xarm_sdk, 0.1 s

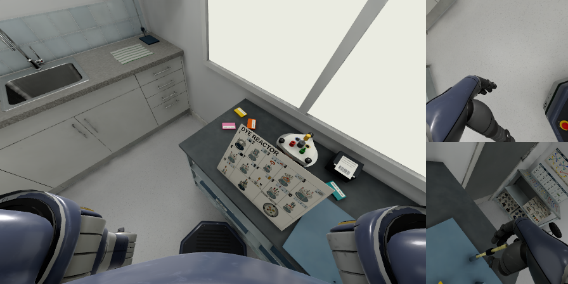R -141 -791 957, -1 0 -100, -42 -91 0, 25, tips 15 27 125, 23 66 125, 6 67 126, -10 40 66, -22 39 59. L 28 467 595, -38 -44 -81, -38 -73 57, 96, tips 15 12 123, 21 -106 124, 4 -106 125, -13 -107 122, -28 -104 102. Base. Camera 102 2 1570, 57 2 -82, 4 -100 0
right.set_servo_cartesian([-141.3, -790.7, 957.5, 179.7, 0.3, -24.8])
right.set_gripper_position(218)
right.move_thumb(15.2, 26.9, 124.6)
right.move_index(23.2, 66.2, 125.2)
right.move_middle(5.8, 66.8, 125.6)
right.move_ring(-9.9, 40.2, 66.1)
right.move_little(-21.8, 38.7, 59.5)
left.set_servo_cartesian([28.5, 466.7, 594.7, 144.8, 6.3, -32.1])
left.set_gripper_position(850)
left.move_thumb(15.1, 12.0, 123.1)
left.move_index(21.1, -105.7, 124.2)
left.move_middle(4.0, -106.2, 125.3)
left.move_ring(-12.5, -106.9, 121.5)
left.move_little(-28.1, -104.4, 102.2)
base.move(0.0, 0.0, 0.0)

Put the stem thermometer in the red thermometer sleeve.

right.set_servo_cartesian([-140.9, -791.5, 943.8, 180.0, -0.1, -24.8])
right.set_gripper_position(203)
right.move_thumb(15.2, 27.7, 124.6)
right.move_index(23.2, 65.9, 125.2)
right.move_middle(5.8, 65.9, 125.5)
right.move_ring(-9.9, 40.2, 66.2)
right.move_little(-21.6, 38.7, 59.5)
left.set_servo_cartesian([28.6, 466.7, 594.7, 144.7, 6.3, -32.2])
base.move(-0.1, 0.0, 0.0)
